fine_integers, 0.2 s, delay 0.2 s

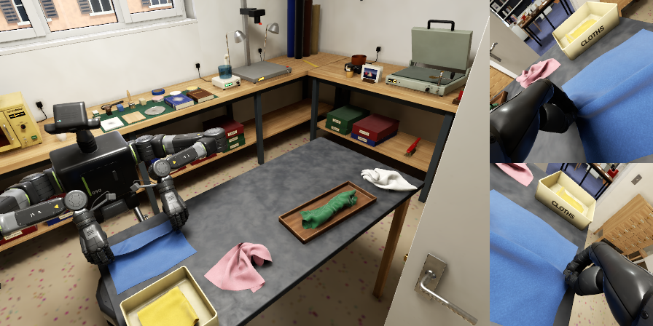R 448 -94 45, 3 5 -100, 100 -6 3, 0, tips 15 45 122, 22 54 126, 4 53 125, -13 48 122, -27 50 110. L 460 143 44, 2 -5 -100, -100 6 -3, 0, tips 14 -46 122, 18 -55 126, 4 -51 124, -12 -48 122, -28 -50 109. Base. Camera 1296 -66 823, -70 47 -54, 59 80 -8
44784,-9430,4459,-22731,-21444,-907,0,1500,4514,12234,2201,5410,12579,438,5343,12461,-1274,4821,12196,-2714,5031,10958,45981,14314,4366,21433,-22680,881,0,1358,-4577,12176,1844,-5479,12577,355,-5087,12381,-1234,-4754,12198,-2771,-5008,10914,0,0,0

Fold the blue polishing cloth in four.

44785,-9420,5147,-22733,-21443,-911,0,1953,7271,10721,1931,3406,11645,411,4530,12098,-1274,4814,12196,-2721,5024,10958,46013,14285,5037,21429,-22678,879,0,1937,-7152,10774,1914,-3514,11750,450,-4435,12071,-1234,-4747,12198,-2761,-5004,10914,1,16,2
